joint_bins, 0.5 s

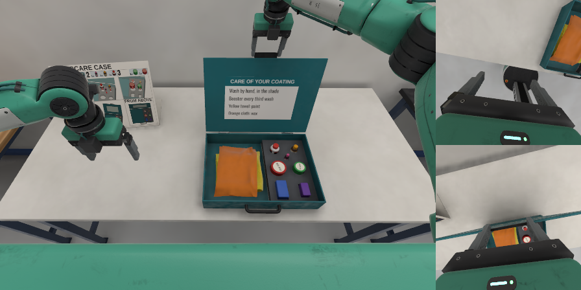R joints 96 19 -98 55 -88 82 -142, 803 -168 393, 15 -2 -99, -4 -100 2, 80. L joints 83 66 -86 133 86 -90 68, 417 272 334, 0 0 -100, 1 -100 0, 105. Torso joints 806. Base. Head 0 54. Camera 129 1 787, 58 0 -82, 0 -100 0

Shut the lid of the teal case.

134 141 126 158 135 133 142 171 128 128 128 129 128 128 129 243 128 128 128 128 128 128
